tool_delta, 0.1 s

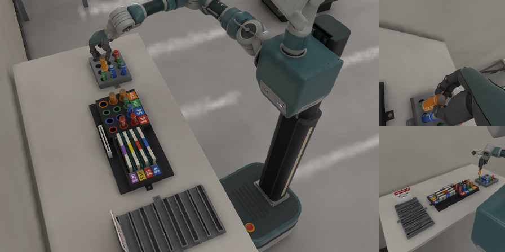R -334 1014 1130, -1 100 1, -95 -1 33, 17, tips 15 30 124, 25 62 125, 6 61 125, -10 41 57, -22 41 51. Base. Camera 1179, 1 79 61, 100 -1 0

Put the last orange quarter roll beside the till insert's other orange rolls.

R548483511500500500485t502514496i498491497m500494497r500501499l500500499 B500500500
